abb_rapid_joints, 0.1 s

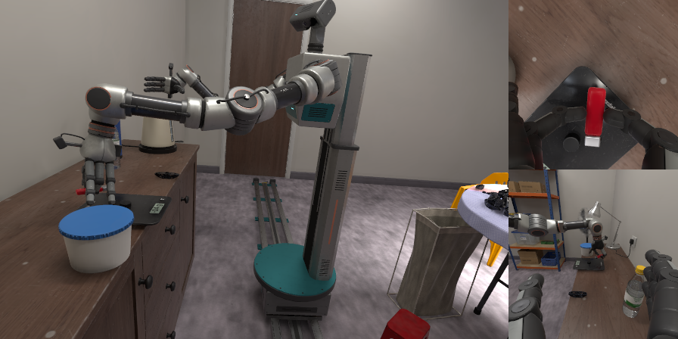R joints 49 8 -15 86 97 -78 37, 669 2 309, 0 100 -7, 99 1 11, 126, tips 0 -75 145, 23 74 147, 0 74 147, -23 74 147. L joints 64 40 -35 38 -141 83 -64, 721 570 65, 17 21 -96, 64 -77 -5, 18, tips 0 21 129, 23 -95 136, 0 -15 131, -23 -96 135. Torso joints 678. Camera 361 1258 372, -8 -95 -30, -100 5 8
T_ROB_R: MoveAbsJ [48.9,8.1,-15.3,86.2,96.5,-78.3,37.5], vmax, fine, tool0;
T_ROB_R: g_MoveTo 126.1;
T_ROB_R: Set_thumb [0.0,-75.3,145.1];
T_ROB_R: Set_index [23.0,73.6,146.7];
T_ROB_R: Set_middle [0.0,73.6,146.7];
T_ROB_R: Set_ring [-23.0,73.6,146.7];
T_ROB_L: MoveAbsJ [64.1,39.6,-34.5,38.3,-141.4,83.4,-64.0], vmax, fine, tool0;
T_ROB_L: g_MoveTo 18.3;
T_ROB_L: Set_thumb [0.0,20.8,128.9];
T_ROB_L: Set_index [23.0,-94.5,135.7];
T_ROB_L: Set_middle [0.0,-15.2,130.7];
T_ROB_L: Set_ring [-23.0,-96.1,134.8];
Set_torso [678.2];

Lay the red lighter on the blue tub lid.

T_ROB_L: MoveAbsJ [64.1,39.8,-34.5,38.5,-141.3,83.5,-64.1], vmax, fine, tool0;
T_ROB_L: g_MoveTo 15.9;
T_ROB_L: Set_thumb [0.0,19.8,128.8];
T_ROB_L: Set_index [23.0,-97.2,133.9];
T_ROB_L: Set_middle [0.0,-13.5,129.8];
T_ROB_L: Set_ring [-23.0,-99.3,131.7];
